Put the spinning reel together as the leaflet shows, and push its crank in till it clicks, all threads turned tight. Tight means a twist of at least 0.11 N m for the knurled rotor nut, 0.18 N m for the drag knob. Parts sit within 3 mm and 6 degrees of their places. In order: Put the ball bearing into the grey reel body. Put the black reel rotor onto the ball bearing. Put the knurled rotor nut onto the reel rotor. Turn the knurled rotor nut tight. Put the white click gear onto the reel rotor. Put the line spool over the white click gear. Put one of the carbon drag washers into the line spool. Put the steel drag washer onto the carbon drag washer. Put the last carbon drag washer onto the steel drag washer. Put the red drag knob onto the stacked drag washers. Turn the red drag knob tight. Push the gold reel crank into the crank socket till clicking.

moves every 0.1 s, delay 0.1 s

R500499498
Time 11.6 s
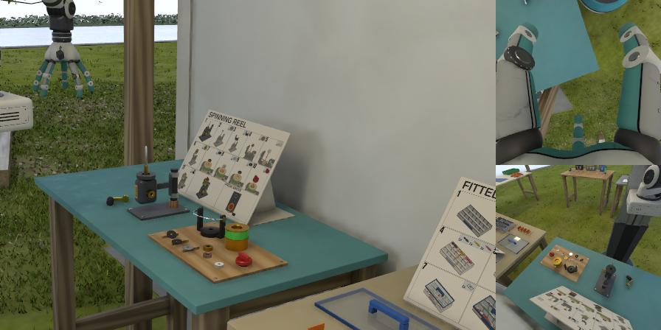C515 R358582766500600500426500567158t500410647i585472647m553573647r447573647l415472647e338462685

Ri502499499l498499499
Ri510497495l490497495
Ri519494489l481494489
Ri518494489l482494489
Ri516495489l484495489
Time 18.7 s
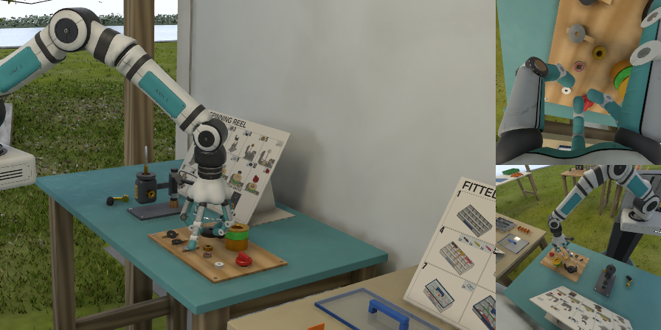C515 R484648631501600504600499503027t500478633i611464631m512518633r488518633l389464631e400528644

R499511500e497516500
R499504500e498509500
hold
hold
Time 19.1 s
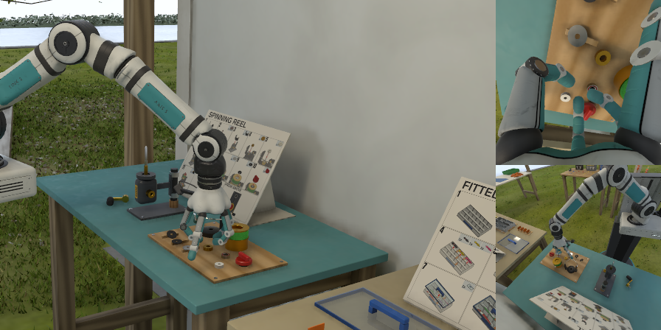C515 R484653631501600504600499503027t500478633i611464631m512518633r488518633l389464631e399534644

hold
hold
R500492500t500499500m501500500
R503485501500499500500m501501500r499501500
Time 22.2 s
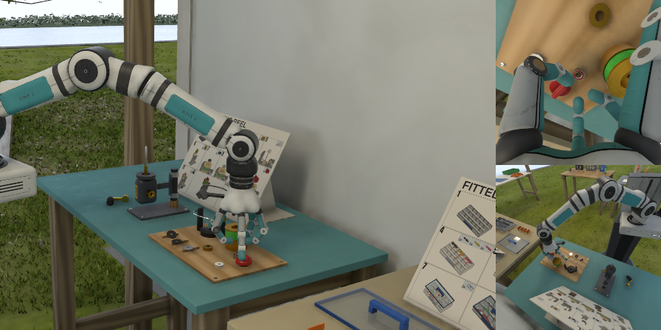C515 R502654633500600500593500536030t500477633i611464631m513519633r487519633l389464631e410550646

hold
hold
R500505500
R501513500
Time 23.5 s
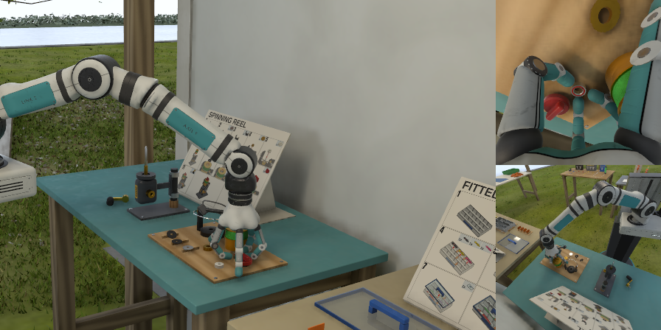C515 R502664633500600500594500534030t500477632i611464631m513518632r487519633l389464631e412555646

hold
Rt500504500m497496500r503496500
Rt500501499i501500499m499499499r501499499l499500499
Rt500503498i498500502m499498498r501498498l502500502
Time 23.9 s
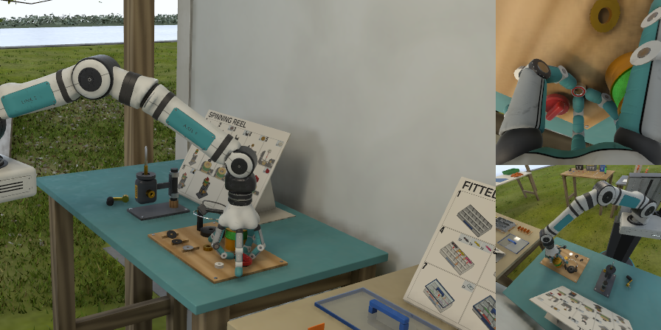C515 R502664633500600500594500534020t500482632i611464631m511515632r490515632l389464631e412555646

Ri495501504l505501504
Ri494502505m499498499r501498499l506502505
Ri494502505l505502504
Ri494502505l506502505
Ri494502505l506502504
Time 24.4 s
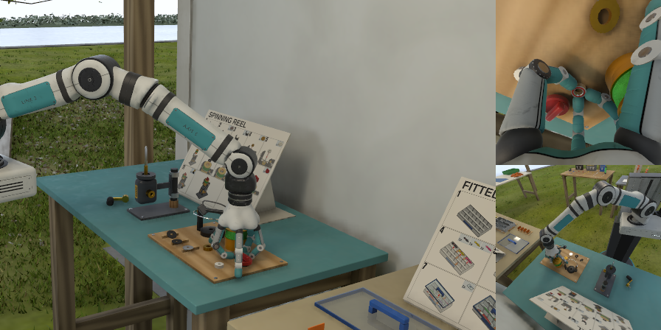C515 R502664633500600500594500534019t500483632i608465633m510514632r490514632l394466636e412555646

R499499500l505501503
R499494500l503501502
R499487500l506502504
R498475500
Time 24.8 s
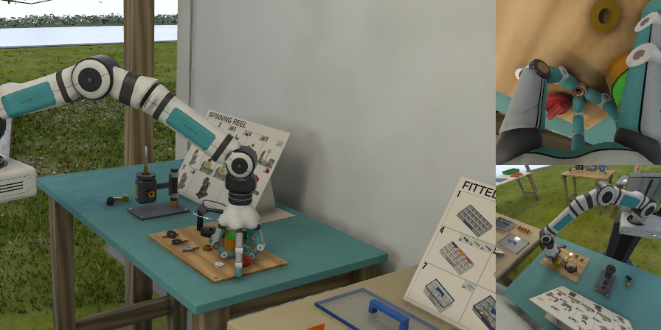C515 R502664633500600500594500534019t500483632i606466635m510514632r490514632l397467637e412555646

R498463501
R495453504m498498499r502499499l504501502
R491447507
R486446513
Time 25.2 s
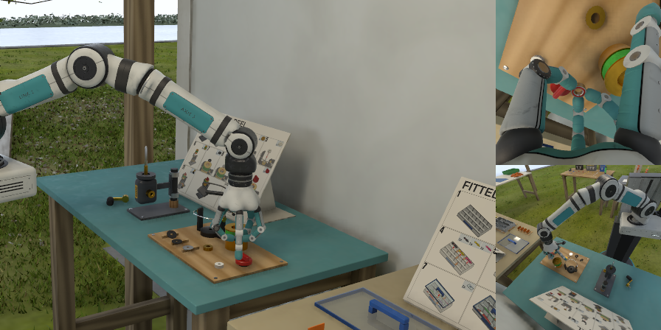C515 R502649634501600500594500534019t500483632i602467638m510514632r490514632l403468641e408547646

R481450518l503501501
R476455523
R472460528500499501500
R468465531
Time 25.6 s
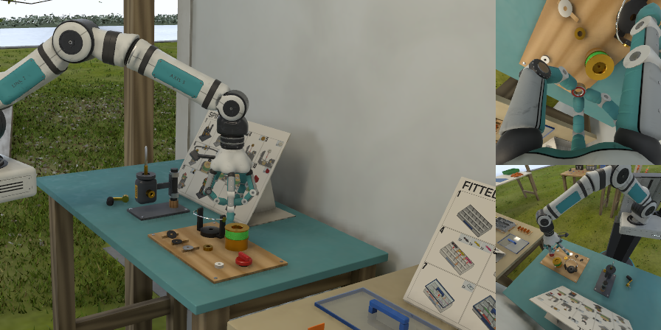C515 R496631640501600500594499534019t500483632i602467638m510514632r490514632l406470643e398532651

R465470534
R463475536
R463479537
R462482538
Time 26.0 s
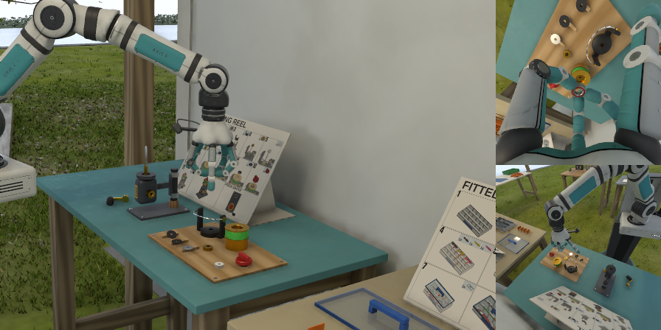C515 R482616656501600500594500535019t500483632i602467638m510514632r490514632l407470643e385519657

R461485538501499500500
R460488539
R461490539
R461492539
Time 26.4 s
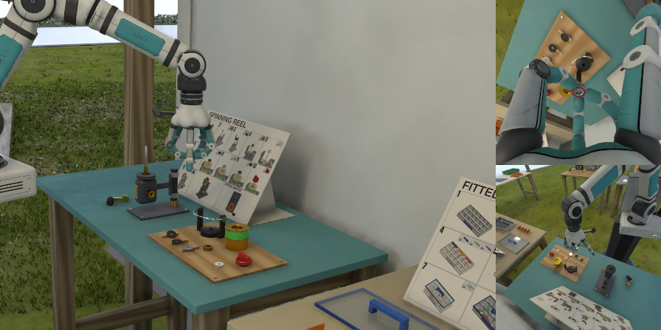C515 R466610674501600500594499535019t500483632i602467638m510514632r490514632l407470643e371511662

R461493539
R460495539
R460496539500499501500
R461497539
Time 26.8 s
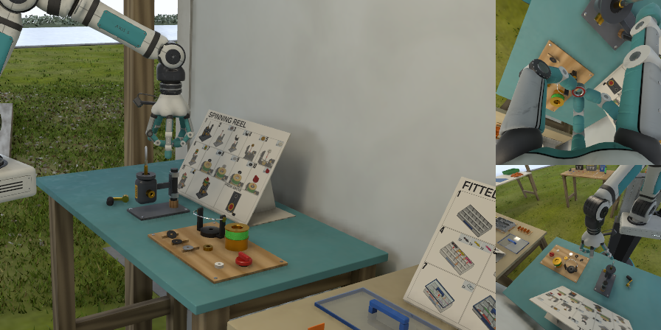C515 R450607691501600500593499535019t500483632i602467638m510514632r490514632l407470643e359506665

R463499538
R468502532
R474506525
R483509516
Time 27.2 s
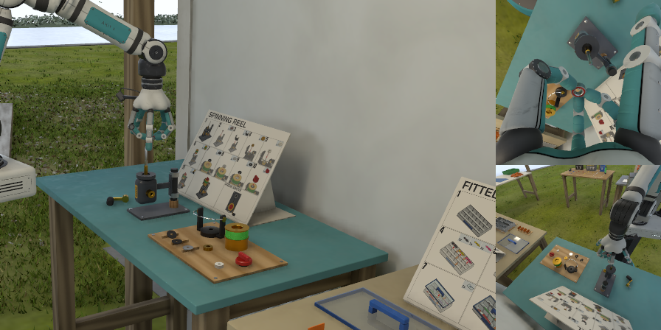C515 R436607708501600499593499536019t500483632i602467638m510514632r490514632l407470643e351504667

R491509508
R497505502
hold
hold
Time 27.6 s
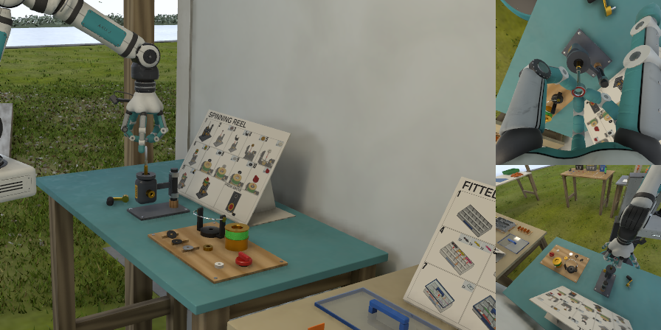C515 R431610713500600500593500536019t500483632i602467638m510514632r490514632l407470643e351504668

Rt500502499m498497498r500498499
R500500499
hold
R500500498
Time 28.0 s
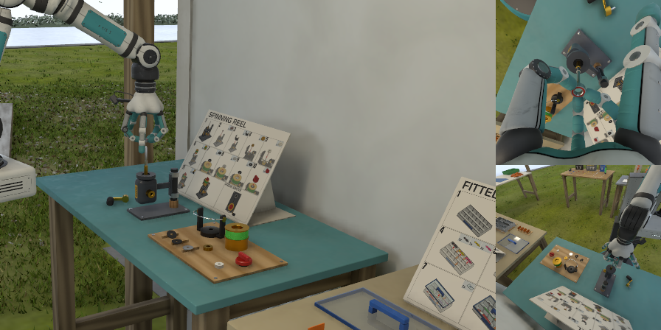C515 R431610713500600500593500536019t500483632i602467638m510514632r489514632l407470643e351504668

R501500498
hold
hold
hold
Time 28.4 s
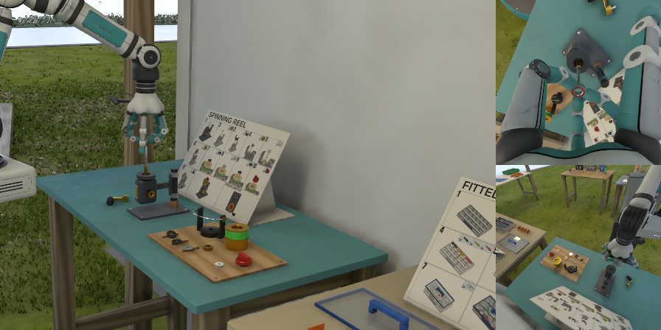C515 R432611713500600500593500536019t500483632i602467638m510514632r489514632l407470643e351505668

R500504499
R500509499r502499500
R500513499
R500514499
R500519499
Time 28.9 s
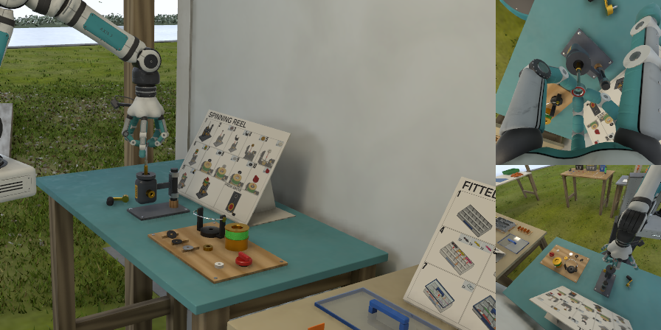C515 R432614713500600500593500536019t500483632i602467638m510514632r490514632l407470643e353505669

R500524499
R500527499
R500527499
R499524499
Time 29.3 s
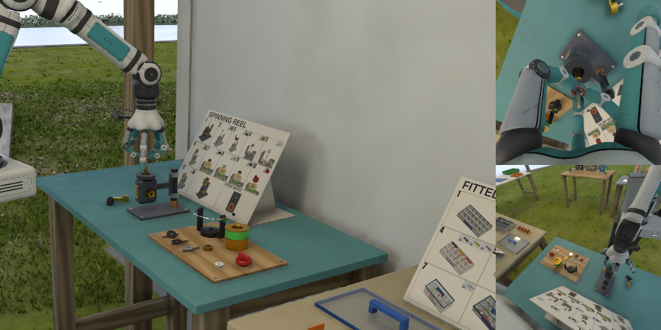C515 R432623713500600500593500536018t500483632i602467638m510514632r490514633l407470643e357507671

R499521499
R500515499
R500510499m499499499
Rt500501500r501500500
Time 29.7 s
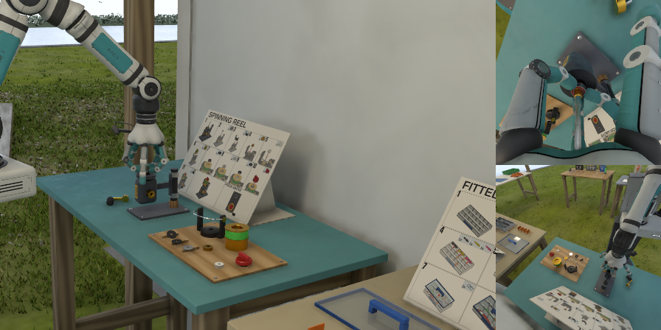C515 R432634713500600500593500536018t500483632i602467638m510514632r490514633l407470643e362509674

Rt500499500m500501500r500501500
R499500499r499501500
Rt500499500m501501500r499501500
Rt500499500r499501500
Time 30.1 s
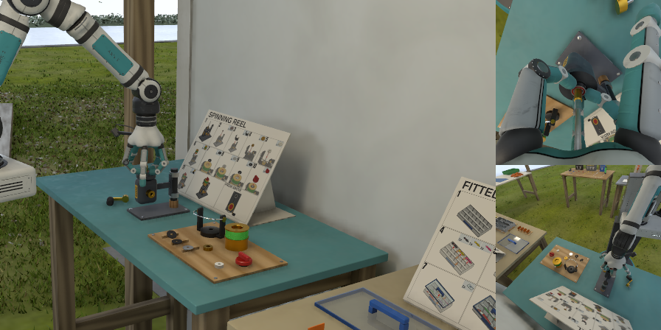C515 R432635713500600500593500536020t500482632i602467638m510515632r489515633l407470643e362509674

Rt500497500m502502500r498502501
Rr498503501
hold
hold
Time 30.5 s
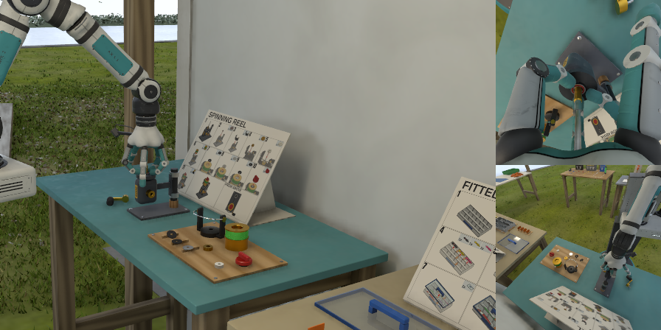C515 R432635713500600500593500536024t500479632i602467638m512516632r488516632l407470643e362509674

R500498499r498502501
R500491499
R500481499t500501500i501500499r499501500l497499499
R499468499i506498495l490497494
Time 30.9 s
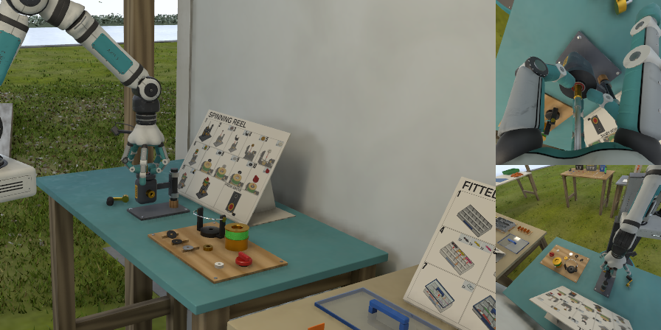C515 R432634713500600500593500536027t500479632i602467638m512517632r487518633l407470643e361509674

R499458499t500500501i508497493r501500499l488496492
R500457499l488496491
R500462499t500499500i507498494l491497493
R500473499i507498494
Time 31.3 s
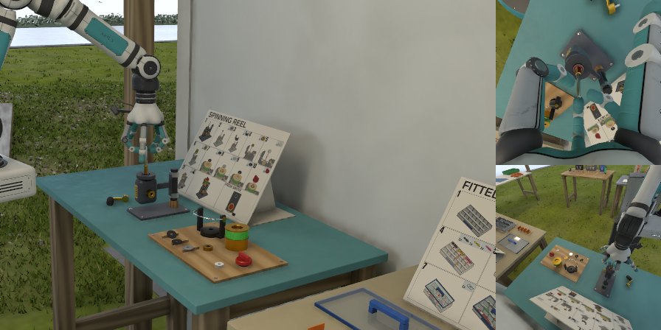C515 R432616713501600500593499536027t500479633i606465635m512517632r487518632l395466635e354505669

R499483499i506498494l496499497
R500491499i504499496l497499498
hold
Ri504499496l498499498
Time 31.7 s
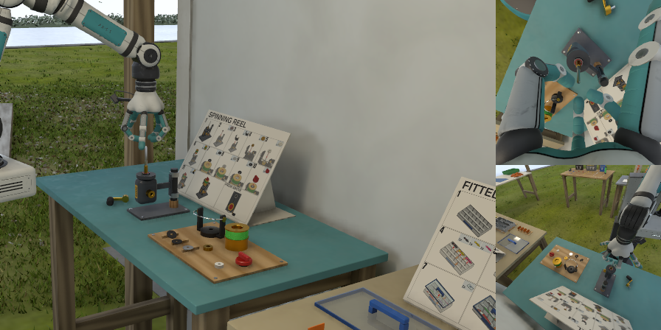C515 R432610713500600500593500536027t500478632i610464632m512517632r487518632l390464631e351504668

Ri504499496
Rt500500501m501501501r500500501
Rt500492507m505507507r495506507
Rt500476514m517524516r483523516
Rt500452516m530542516r470541516
Rt500444508i504498496m531543508r469543508
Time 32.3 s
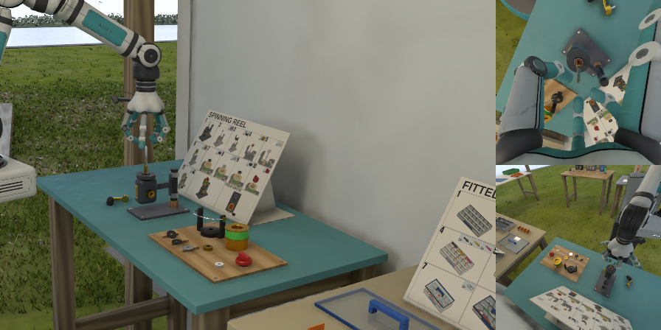C515 R432610713500600500593500536036t500474637i610465631m515521636r485521637l388463629e351504668

Rm525534499r475534499
Rt500477496i503499497
Ri500500499
Ri499500501
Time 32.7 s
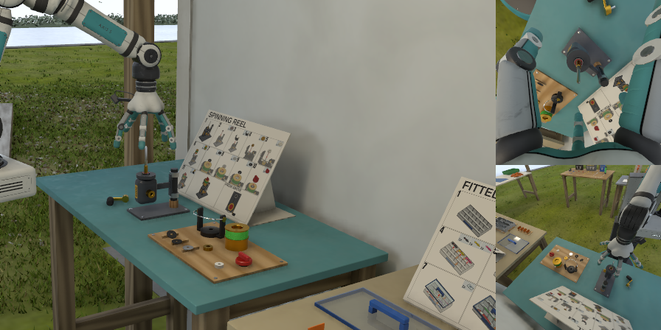C515 R432610713500600500593500536157t500414648i614463628m551570648r449570648l388463629e351504668

Rm501501499r499501499
R501499498t500507499m499499499r501499499
R507499494t500511500m497496500r503496500
R514500489500499500500t500512500m495494500r505493500
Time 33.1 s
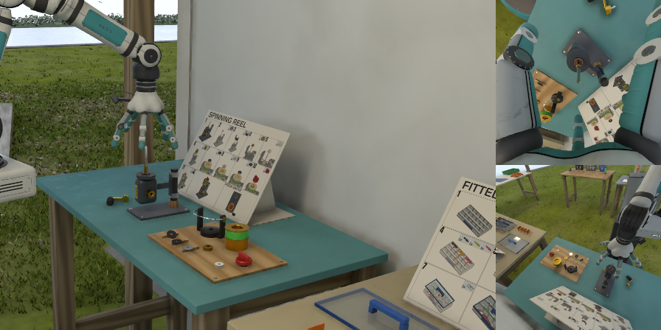C515 R432610713500600500593500536158t500412647i613463629m552572647r448572647l388463629e351505668

R525501481500498500500t500509500m494492500r506492500
R534501475500497500500t500507500m494492500r506492500
R540502470500496500500m494491500r506492500
R542504469500495500500t500504500m494491500r506492500
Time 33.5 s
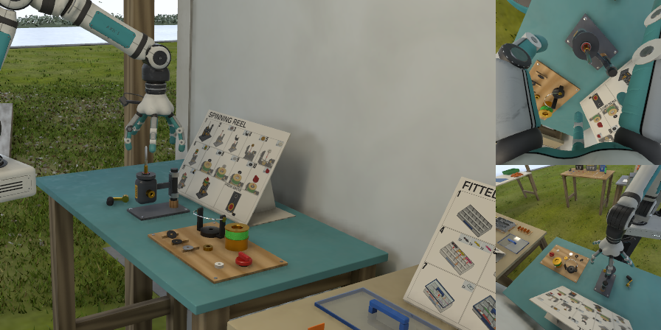C515 R441610706500600500592500539137t500426647i613463629m545563647r455563647l388463629e357506668

R542506468500495499500t500504500m494491500r506492500
R542509468500496499500t500506500m494492500r506492500
R542512469500496499500t500507500m498497500r502497500
R541516470500496499500t500507500m498497500r502497500
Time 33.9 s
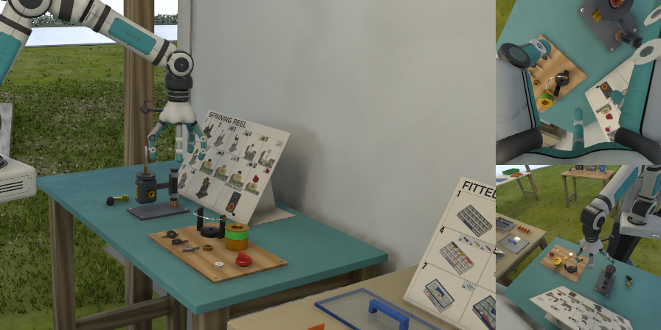C515 R457612693500600500590500545119t500430647i613463629m539554647r461554647l388463629e369510667

R539520471500495499500t500497500
R536525473500495499500t500501500i498501502m496495499r503495499l502501502
R530533476499496499500t500499500i500500499m499499500r501499500l499500500
R524537481499496499500t500505500i500500499r500499500
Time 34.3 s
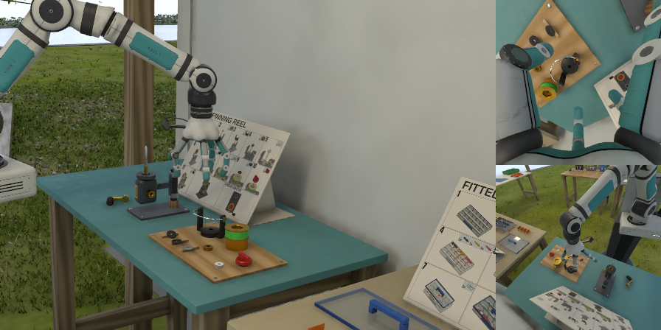C515 R476622679500600501586500551110t500434647i612463630m536549647r464550647l388463629e383519664

R515536488500497499500i501500499m499499500r501498500l500500501
R508531494500498499500t500506500i497501503m497496500r504495500l505501504
R503522498t500501500i501500500m501500500r500501500l501500500
R500514499r499502500l498499498
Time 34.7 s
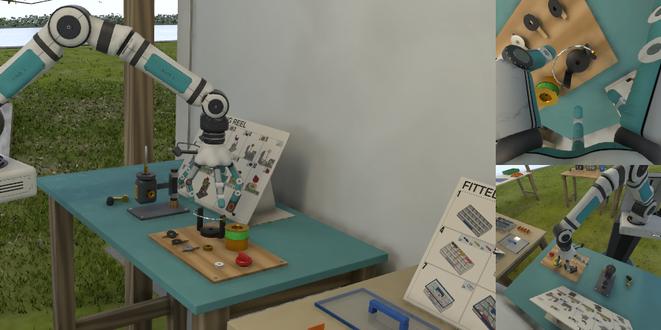C515 R483637673500600500583500555103t500439647i612464630m534547647r465547647l389464631e393527663

Rm502503500
Rl497499498
Rl498500498
R499499500500499500500
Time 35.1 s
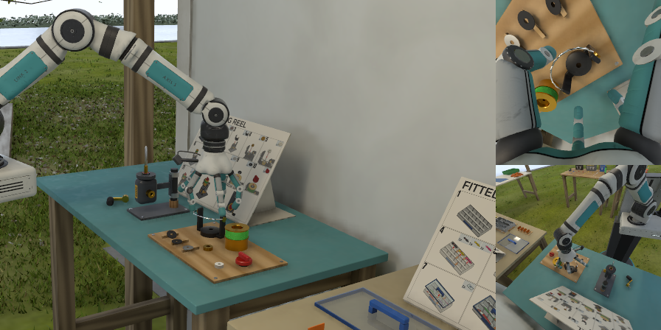C515 R483641672500600500583500555105t500439647i613463629m536549647r465549647l388463630e395528663

hold
hold
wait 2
R498498500
R497498500
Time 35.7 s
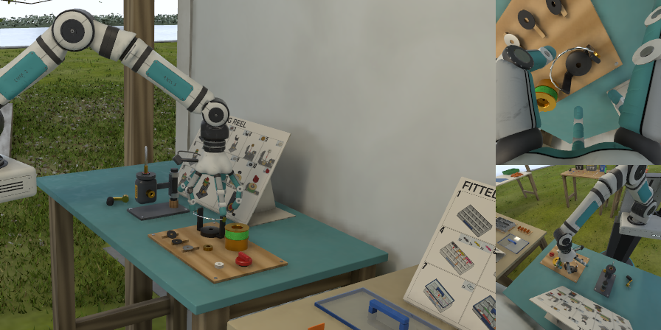C515 R484641672500600500583500556106t500439647i613463629m536549647r465549647l388464629e395528663

hold
hold
R499500500
R499506500
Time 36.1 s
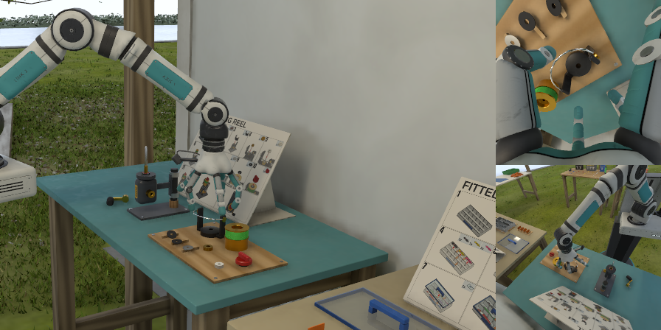C515 R483641672500600500583500556106t500439647i613463629m536549647r465549647l388464629e394528663

R499514500
R499525500
R499532499t500501500m499499500r501499500
R499532499t500505500m497496500r503496500
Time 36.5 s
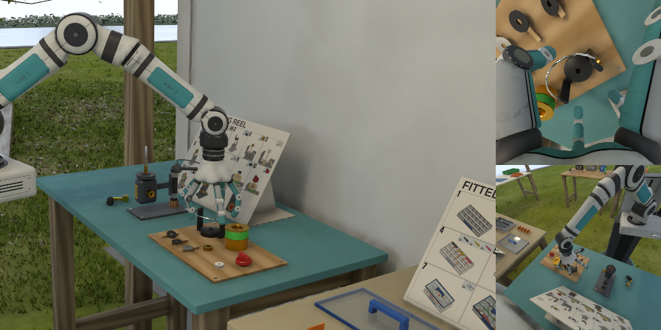C515 R483649673500600500583500556106t500439647i613463629m536549647r465549647l388464629e397531664

R498525500t500508500m495493500r505493500
R498516500t500510500m494491500r506491500
R499510500t500511500m493491500r507491500
Rt500511500m493490500r507490500
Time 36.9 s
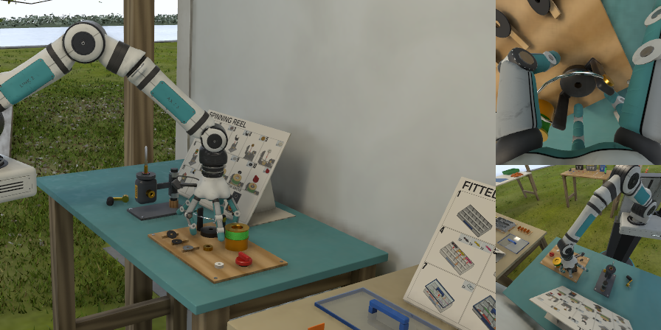C515 R483659672500600500583500556088t500448647i613463629m531542647r470542647l388464629e401536664

Rt500505500m498497500r502498500
Rt500505499i499500501m497496499r503496499l501500501
Ri500500499m499499500r501499500l499500500
Rt500506500m497496500r503495500
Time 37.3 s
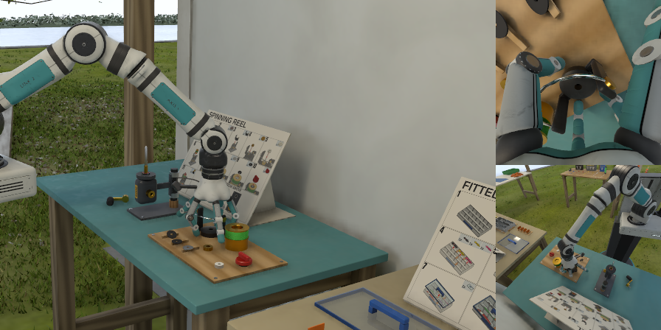C515 R483660672500600500583500556071t500457647i612463630m526536646r474536646l388464630e402536664

Rt500508500i501500499m496494500r504494500
Rt500504500m497496500r503496500
Rt500505500i503499497m497496500r503496500
Rm497496500r503496500l499499499
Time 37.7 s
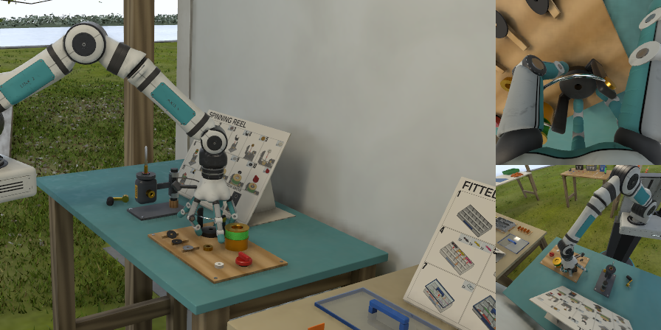C515 R483660672500600500583500556059t500464647i610464632m523531647r478531646l388464630e401536664

Rt500501500m499499500r501499500
Rt500504499i501500499m498497499r502497499l500499500
Rt500508497i498501502m496495498r504495498l504501503
Rt500509496i495502504m496494497r505494497l507502506
Rt500509497i494502505m495493498r505493498l506502505
Ri494502505l506502505
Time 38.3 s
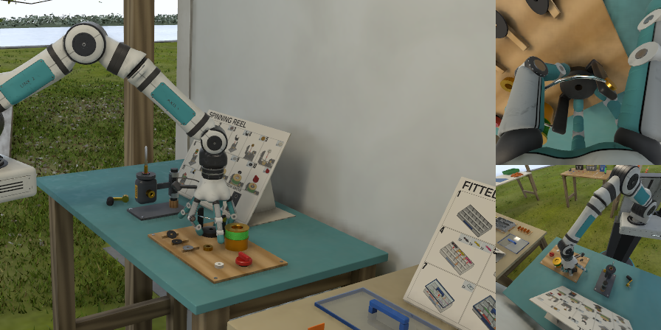C515 R483660672500600500583500556053t500467646i609465633m520528646r480528646l391464632e402536664

Ri494502505r504493498l506502505
Ri496501503l506502504
Rl505502504
R499497499
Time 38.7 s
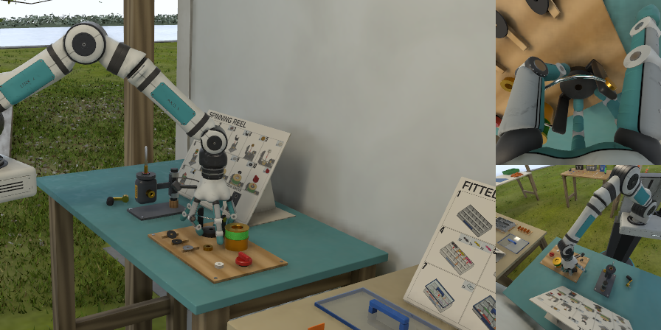C515 R483660673500600500583500556052t500467646i601467639m520528647r480528647l397466638e401536664

R499491499l503501502
R498482500l500501500
R498471501
R496460502500502500500i499500500l501500500
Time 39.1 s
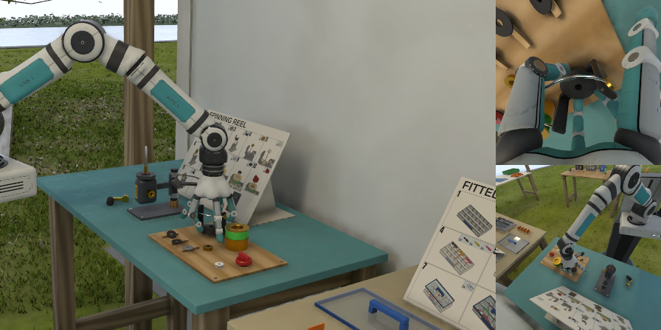C515 R483658672500600500583500556052t500467646i600468640m520528647r480528647l402468641e400534664

R493451504500503500500
R489448506500504500500l503500502
R486448509500504500500i496501502l504501502
R481450513500505500500i494502503l503501502
